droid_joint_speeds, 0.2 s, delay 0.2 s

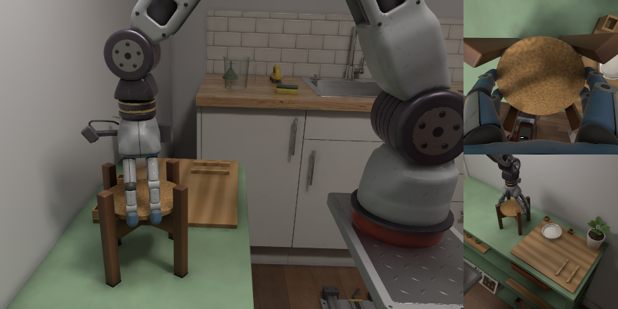R joints -1 24 118 0 38 77, 753 10 133, 0 0 -100, 25 -97 0, 126, tips 19 -74 146, 18 75 145, -18 75 145, -18 -75 145. Torso joints 408. Camera 599 613 451, 0 -93 -36, -100 -1 3

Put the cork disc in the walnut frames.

[0.00, 0.00, 0.00, 0.00, 0.00, 0.00, 0.00, 0.000, -0.011, -0.007, 0.000, 0.011, -0.007, 0.000, 0.011, -0.007, 0.000, -0.011, -0.007, 0.000]
